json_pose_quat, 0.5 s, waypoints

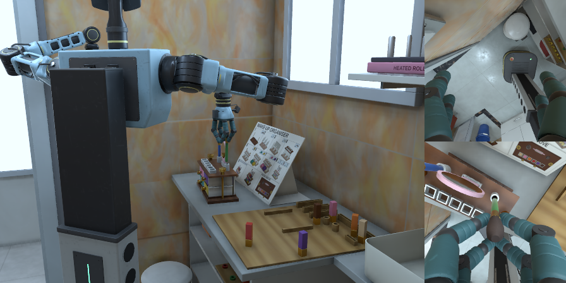R 438 -208 255, 0 0 -100, -45 -89 0, 8, tips 18 -12 130, 19 12 131, -19 6 131, -19 -5 131. L 353 336 451, 0 0 -100, 0 -100 0, 112, tips 19 66 131, 19 -66 131, -19 -66 131, -19 66 131. Base. Camera -952 -696 568, 91 35 -21, 36 -93 -1
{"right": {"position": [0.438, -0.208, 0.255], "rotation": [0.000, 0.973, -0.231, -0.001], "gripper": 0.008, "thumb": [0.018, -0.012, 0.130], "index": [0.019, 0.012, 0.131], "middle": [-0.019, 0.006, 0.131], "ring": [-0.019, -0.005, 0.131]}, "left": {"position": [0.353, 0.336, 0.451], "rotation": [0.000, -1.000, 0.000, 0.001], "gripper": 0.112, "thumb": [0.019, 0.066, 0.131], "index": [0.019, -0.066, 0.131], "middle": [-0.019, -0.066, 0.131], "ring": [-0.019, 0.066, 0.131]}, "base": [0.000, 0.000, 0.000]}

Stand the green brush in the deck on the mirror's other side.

{"right": {"position": [0.439, -0.208, 0.242], "rotation": [0.004, 0.973, -0.231, 0.002], "gripper": 0.000, "thumb": [0.018, -0.005, 0.127], "index": [0.019, -0.001, 0.126], "middle": [-0.019, -0.007, 0.125], "ring": [-0.019, 0.008, 0.125]}, "left": {"position": [0.353, 0.335, 0.451], "rotation": [0.000, -1.000, 0.000, 0.000]}, "base": [0.000, 0.000, -0.001]}
